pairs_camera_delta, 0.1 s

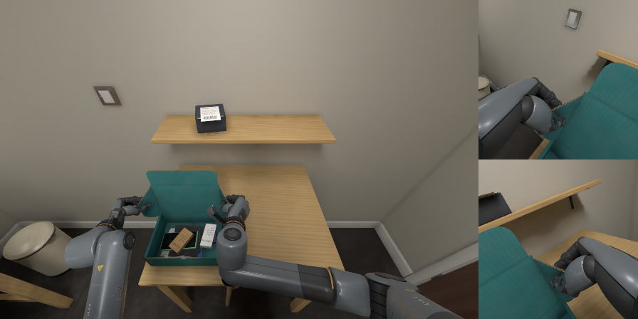R -47 151 641, -53 2 85, 76 -43 49, 0, tips 17 37 123, 24 53 125, 6 52 124, -13 53 120. L -333 158 640, 51 1 86, 78 41 -47, 0, tips 17 -39 123, 24 -56 125, 6 -54 124, -13 -51 121. Base. Head 0 42. Camera 1521, 0 -74 -67

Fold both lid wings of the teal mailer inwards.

R: position x=-10 y=+1 z=-1 rotation rx=+0.0 ry=+4.7 rz=+4.2 grip=+1 thumb thumb_x=+2 thumb_y=+7 thumb_z=-2 index index_x=-1 index_y=-8 index_z=-3 middle middle_x=+0 middle_y=-2 middle_z=-1 | L: position x=+10 y=+2 z=+1 rotation rx=-0.3 ry=-4.1 rz=-4.1 grip=+1 thumb thumb_x=+1 thumb_y=-7 thumb_z=-2 index index_x=+0 index_y=+7 index_z=-2 middle middle_x=+0 middle_y=+2 middle_z=-1 ring ring_x=+0 ring_y=+1 ring_z=-1 | base forward=+0 left=+0 turn_left=+0.0 | head pan=-0.1 tilt=+0.0
